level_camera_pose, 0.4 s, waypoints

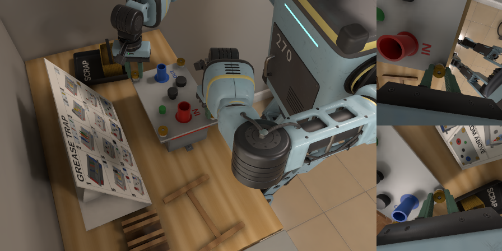R -146 722 728, 1 100 0, -100 1 1, 27. L 111 723 573, 0 100 0, 90 0 43, 27. Base. Camera 1705, 4 81 58, 100 -5 0
R464680432501600500400501501027 L528681393500600500590500543027 B500500500

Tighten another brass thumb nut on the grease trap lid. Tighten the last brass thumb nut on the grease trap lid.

R463680432501600500400501493037 L528681393500600500587500550042
